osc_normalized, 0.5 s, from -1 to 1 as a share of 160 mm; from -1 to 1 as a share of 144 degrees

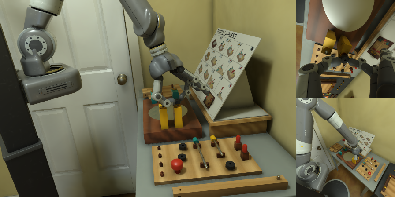R 392 -360 148, 16 -24 -96, 96 -18 21, 18, tips 0 -24 158, 30 108 171, 0 17 159, -30 99 175. Base. Camera -100 -926 461, 51 78 -36, 81 -58 -11

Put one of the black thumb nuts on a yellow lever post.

[-0.006, -0.001, 0.003, 0.008, 0.003, -0.074, 0.96, 0.000, 0.000, 0.000, 0.000, 0.000, 0.000, 0.000, 0.009, 0.006, 0.000, 0.000, 0.000, 0.000, 0.000, 0.000]
